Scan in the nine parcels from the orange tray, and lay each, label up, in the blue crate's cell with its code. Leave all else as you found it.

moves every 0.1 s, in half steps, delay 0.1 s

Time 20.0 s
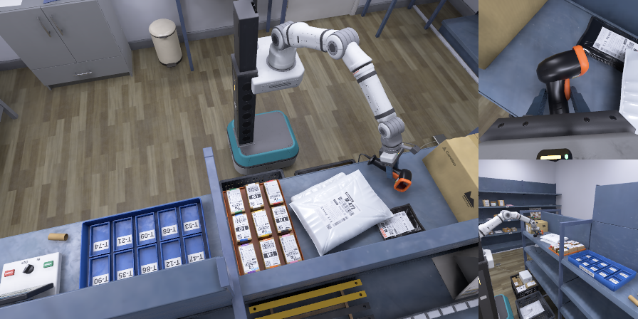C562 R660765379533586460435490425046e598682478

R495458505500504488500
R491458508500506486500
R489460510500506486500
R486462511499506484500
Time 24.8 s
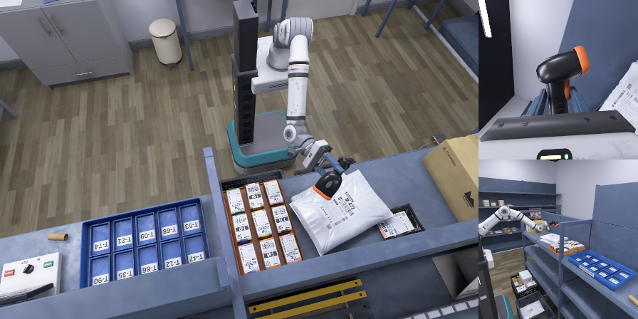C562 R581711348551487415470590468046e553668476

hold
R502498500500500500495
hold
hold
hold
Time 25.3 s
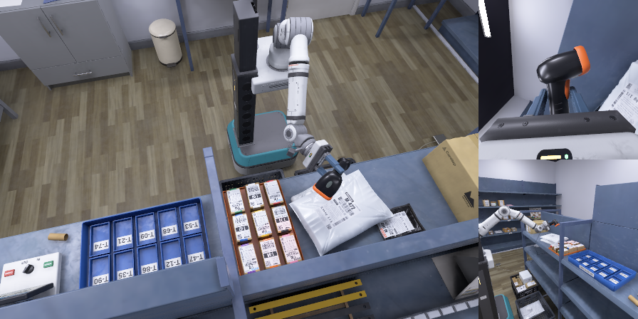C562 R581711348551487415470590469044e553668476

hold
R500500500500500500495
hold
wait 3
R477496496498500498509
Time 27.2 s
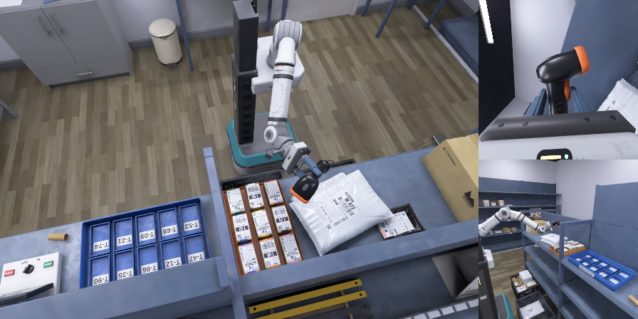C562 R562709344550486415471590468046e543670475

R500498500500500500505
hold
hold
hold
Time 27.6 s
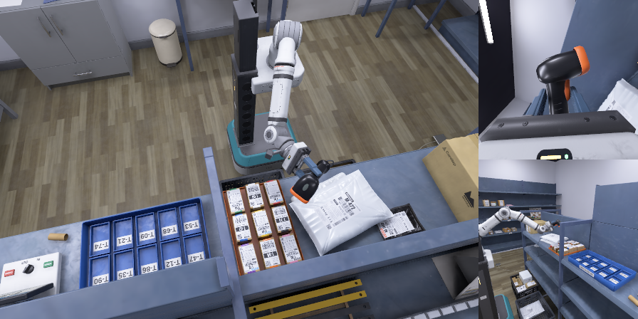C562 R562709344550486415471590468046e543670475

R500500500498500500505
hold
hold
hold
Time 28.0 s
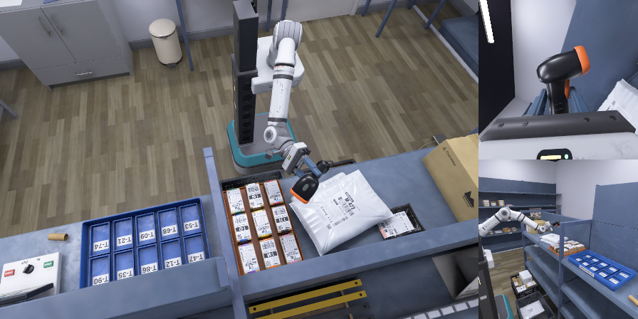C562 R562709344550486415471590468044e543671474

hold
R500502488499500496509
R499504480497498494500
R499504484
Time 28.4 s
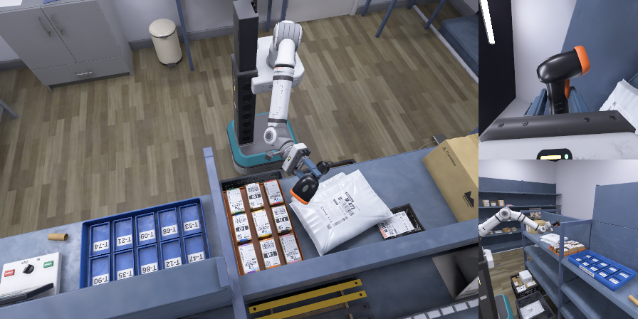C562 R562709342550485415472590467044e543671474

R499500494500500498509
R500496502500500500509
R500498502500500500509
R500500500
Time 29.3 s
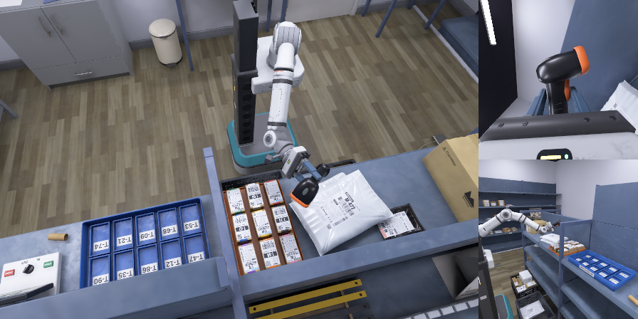C562 R562710341550484415473590467046e543674472

hold
R500500500500500500505
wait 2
R500498500500500500505
R500498500498500500505
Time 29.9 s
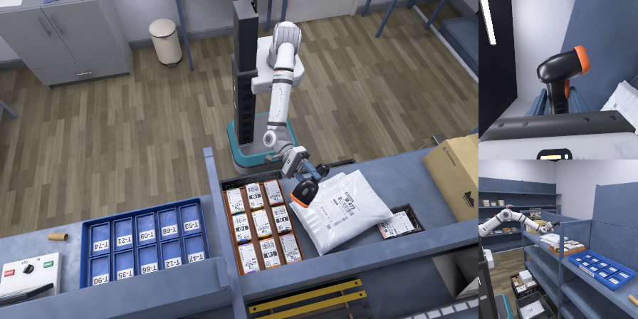C562 R562710341550484415473590467044e543674472

hold
hold
hold
hold
R511510492500500498509
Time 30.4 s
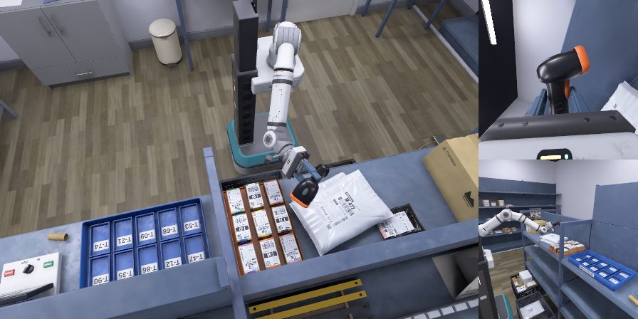C562 R561710341551483415473590466044e543674472

R518520485
R516516485498502498500
hold
R500498502500500498509
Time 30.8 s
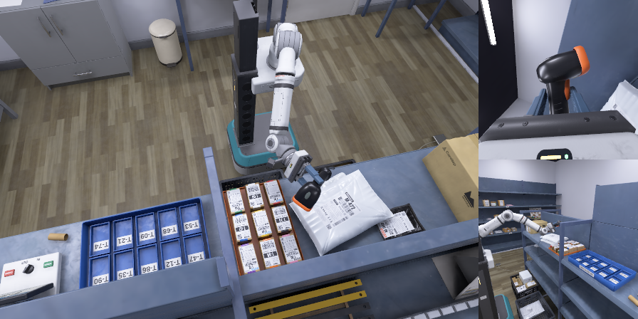C562 R564713338550483415474590466045e544677470

hold
R500500500500500500509
hold
R500498502500500500509
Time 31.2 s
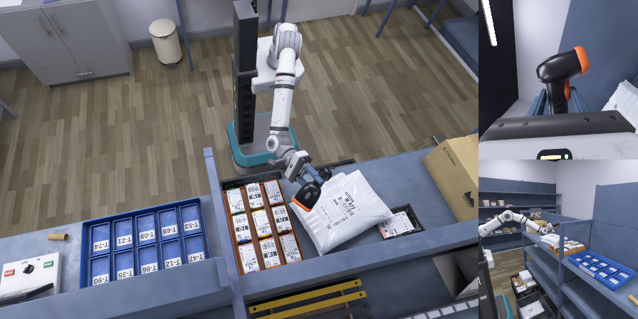C562 R564713338550482415474590466046e544677469

hold
R500498500500500500509
hold
R502498500500500500509
hold
R500498500498500500505
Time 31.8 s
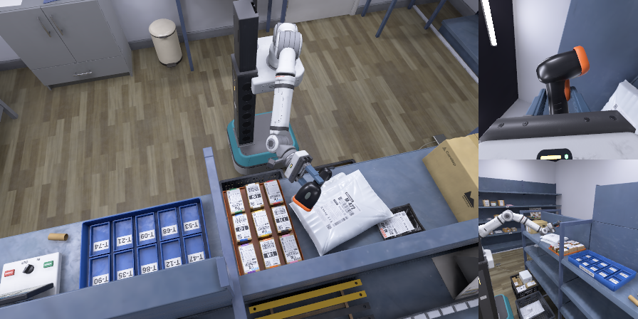C562 R564712338550482415474590466047e544677470

hold
R500500500500500500500
hold
hold
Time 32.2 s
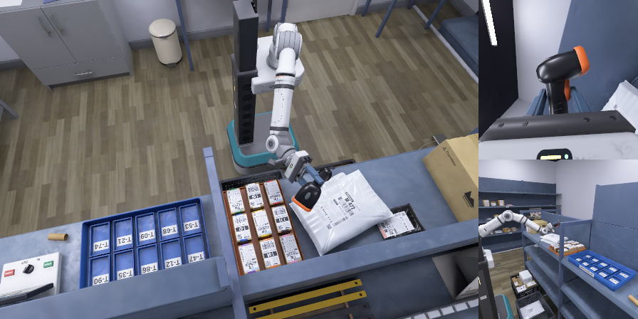C562 R564712338550482415474590466047e544678469

R500498502
R500498502500500500505
hold
hold
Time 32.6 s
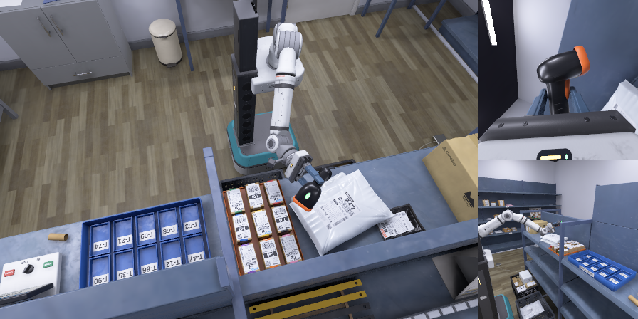C562 R564712339550482415474590466044e544677470

R477500494498500498509
R451502488
R430504483498498498500
R424504482498498498509
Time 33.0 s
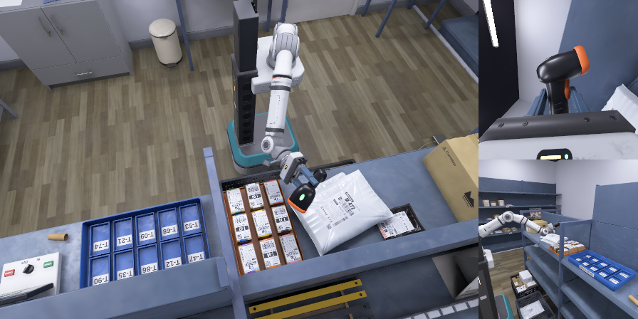C562 R558713337550481415475590465045e542679469

R435502484498500498509
R452500490498500498509
R475500494500500498509
R491498497500500500509
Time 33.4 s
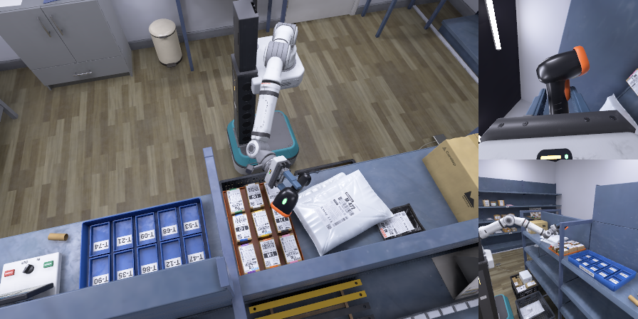C562 R545713334550479416476590463046e535686466

R500498500500500500509
R500498502500500500509
hold
R500500500500500500509
hold
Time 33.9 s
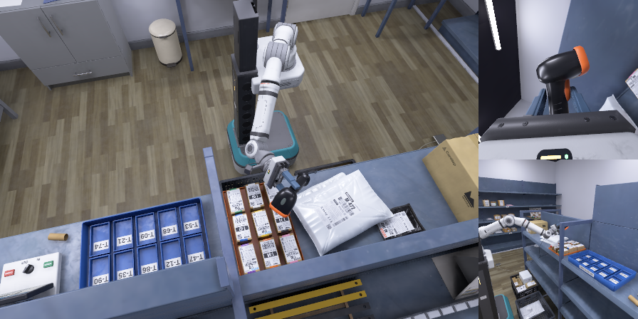C562 R545713334551480416476590464046e534687466

R500500500500500500509
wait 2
R502498500500500500505
hold
R500498502
R500498502498500500505
R500498500498500500505
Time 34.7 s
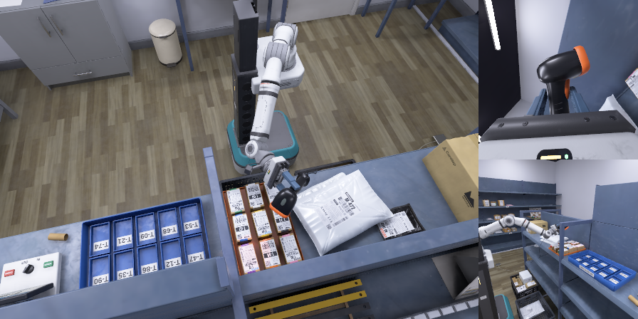C562 R545713334551480416476590464044e534687466

R500500500500500500500
hold
hold
hold
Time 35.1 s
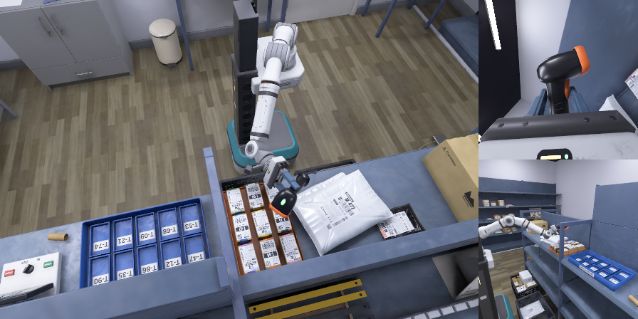C562 R545714334551480416476590464044e534687466

R495496521500500500509
R491494546
R485490569500500498500
R483492580500500498509
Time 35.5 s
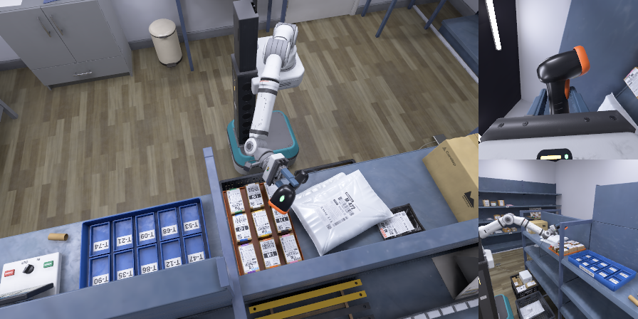C562 R544713338550480416476590464045e534682469

R483494582500500498509
R482492578498498500509
R486494565498498500509
R491496546500498500509
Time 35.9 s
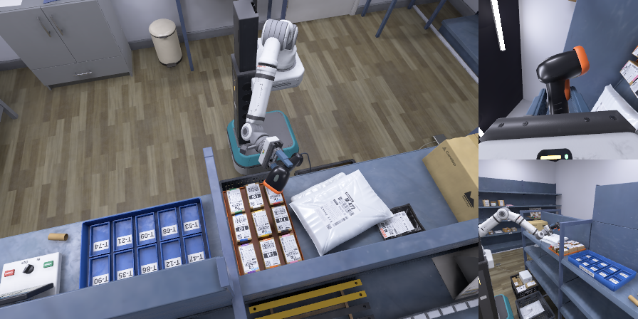C562 R540712355550479416477590463046e532670478

R496498525500500500509
R499498508500500500509
hold
R502498498500500500509
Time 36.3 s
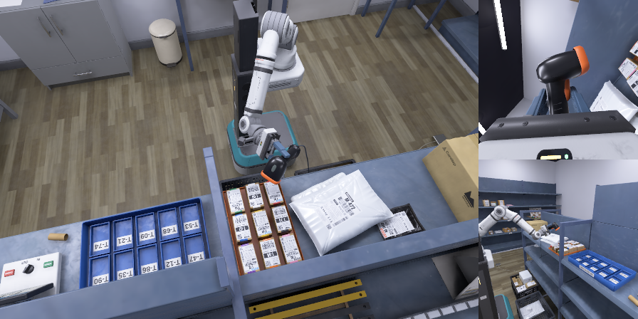C562 R538711362550479416477590463046e531666481

hold
R500498500500500500509
hold
hold
hold
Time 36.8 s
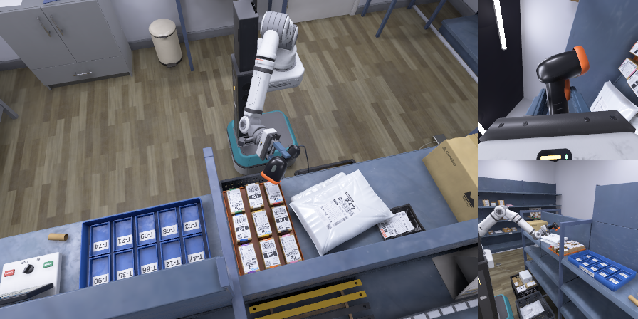C562 R538711361550479416477590464047e531666481

R502500502500500500505
hold
R500498500
R500498500500500498505
hold
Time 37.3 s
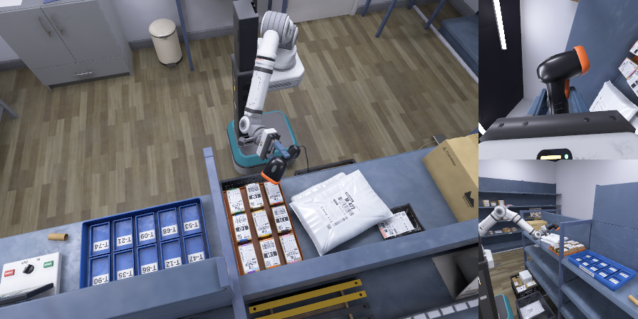C562 R539711362550479416477590464044e531666481

hold
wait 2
R500498500500500500509
hold
hold
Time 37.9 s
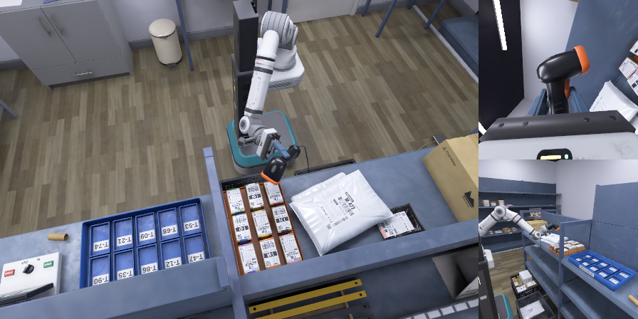C562 R539711362550479416478590464044e531666481

R500498500500500500509
hold
R500498502498500500509
hold
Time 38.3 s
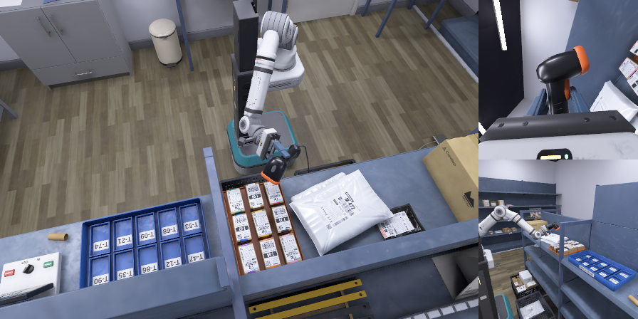C562 R538711361550479416478591464046e531666481

R500500500500500500509
hold
R502500500500500500509
hold
R500498500500500500509
hold
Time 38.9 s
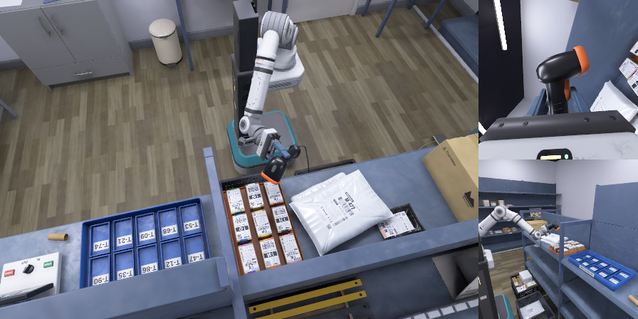C562 R539711362550478416477590463046e531666481

hold
R500500502500500500509
hold
hold
R502498500
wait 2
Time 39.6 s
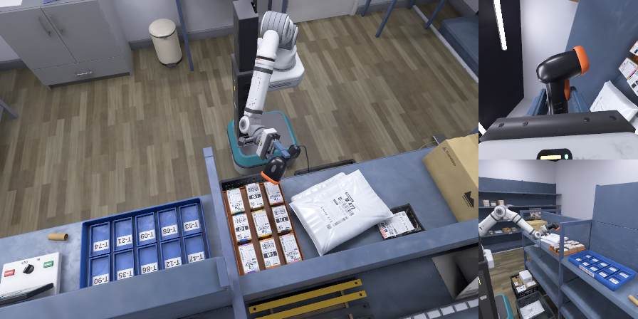C562 R539711362550479416477590464047e531666481

hold
R500498500492502513500
R500498500482506527500
R500500500474512541500
R500500500470514550500
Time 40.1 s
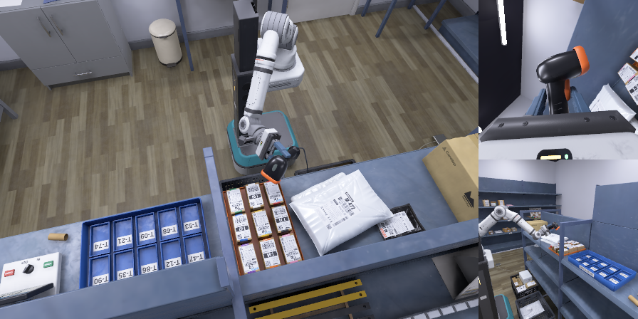C562 R539711362551479416468585459047e531666481

R500498502468514552500
R500498500472512549509
R500498500478510538500
R500498500484508525500
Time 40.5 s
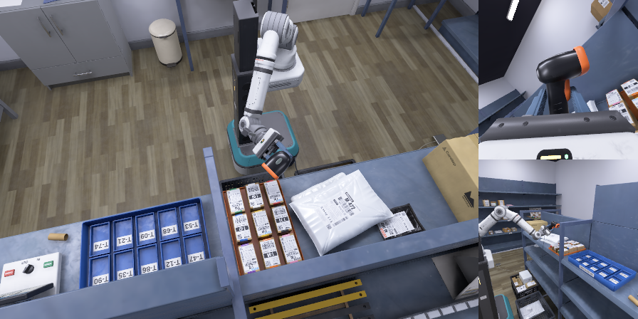C562 R538711362551479416437557447047e531666481

R500500502492504513509
hold
hold
hold
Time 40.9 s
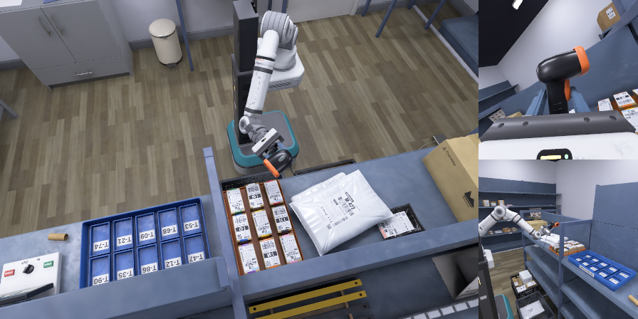C562 R538711362550479416429545446047e531666481

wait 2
R500498500504494485500
R500496500509488470500
R500498500519486456500
R500500500528484449500
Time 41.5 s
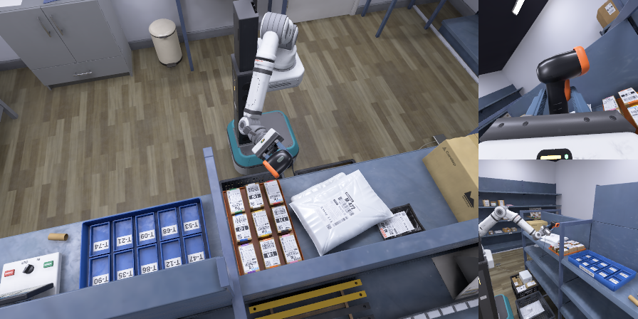C562 R538711362551477418436554445047e531667480

R502500502532484448500
R500500500531486452500
R500498500522488464500
R500498500514492475500
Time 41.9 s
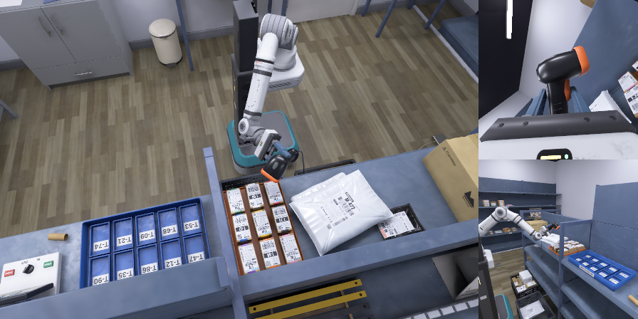C562 R538711362551475418468583455047e531668480

R500500500508496487500
hold
hold
R500498500
